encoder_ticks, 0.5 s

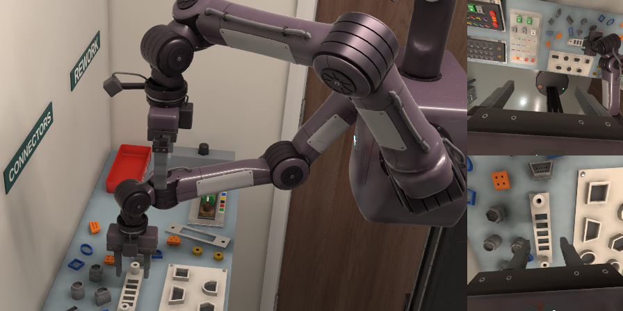R joints 34 -7 -12 52 -15 -86 -60, 594 -79 77, 0 0 -100, -100 2 0, 53. L joints 147 19 -133 88 -75 53 145, 507 154 522, 0 0 -100, 0 -100 0, 110. Torso joints 929. Base. Camera 423 1162 1138, -3 -86 -51, -100 -1 7
2431,1967,1908,2636,1875,1073,1367,53,3724,2263,530,3054,1194,2652,3702,110,929,0,0,2048

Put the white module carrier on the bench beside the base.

2430,1967,1908,2639,1875,1071,1368,53,3725,2264,531,3057,1194,2651,3703,110,929,1,1,2049
